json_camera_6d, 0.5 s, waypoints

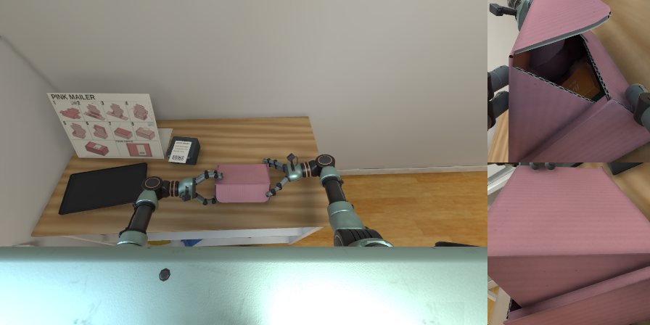R 84 59 748, -96 19 21, 5 -60 79, 126, tips 0 -97 130, 12 97 132, -12 98 132. L -101 102 728, 97 2 24, -11 93 35, 92, tips 0 56 146, 12 -52 147, -12 -54 146. Base. Head 0 60. Camera 770, 0 -50 -86
{"right": {"position": [0.084, 0.059, 0.748], "rotation": [-0.275, -0.774, -0.570, 0.054, -0.604, 0.795], "gripper": 0.126, "thumb": [0.000, -0.097, 0.130], "index": [0.012, 0.097, 0.132], "middle": [-0.012, 0.098, 0.132]}, "left": {"position": [-0.101, 0.102, 0.728], "rotation": [0.214, 0.365, -0.906, -0.109, 0.931, 0.349], "gripper": 0.092, "thumb": [0.000, 0.056, 0.146], "index": [0.012, -0.052, 0.147], "middle": [-0.012, -0.054, 0.146]}, "base": [0.000, 0.000, 0.000], "head": [0.001, 1.042]}

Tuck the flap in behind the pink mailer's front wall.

{"right": {"position": [0.086, 0.058, 0.749], "rotation": [-0.275, -0.780, -0.562, 0.055, -0.596, 0.801], "gripper": 0.126, "thumb": [0.000, -0.090, 0.135], "index": [0.012, 0.091, 0.136], "middle": [-0.012, 0.091, 0.136]}, "left": {"position": [-0.101, 0.102, 0.727], "rotation": [0.216, 0.361, -0.907, -0.111, 0.932, 0.345], "gripper": 0.090, "thumb": [0.000, 0.056, 0.146], "index": [0.012, -0.051, 0.147], "middle": [-0.012, -0.051, 0.147]}, "base": [0.000, 0.000, 0.000], "head": [0.001, 1.042]}
